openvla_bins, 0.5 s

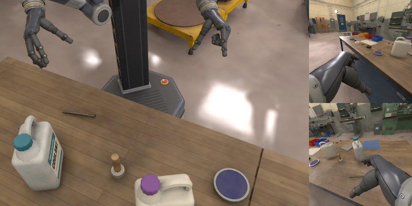R -295 -160 834, 65 70 30, -42 66 -62, 96, tips 15 -12 123, 21 106 124, 4 106 125, -13 107 122, -28 104 102. L 182 -176 909, -29 95 12, -73 -30 62, 72, tips 15 12 123, 16 -105 124, 6 -44 74, -10 -40 66, -22 -39 60. Camera 705, -1 -66 -75

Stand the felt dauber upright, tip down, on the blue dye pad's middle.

128 152 155 128 128 128 255 128 128 128 128 128 128 128 128 128 128 128 128 128 128 128 128 152 155 128 128 128 190 128 128 128 128 128 128 128 128 128 128 128 128 128 128 128
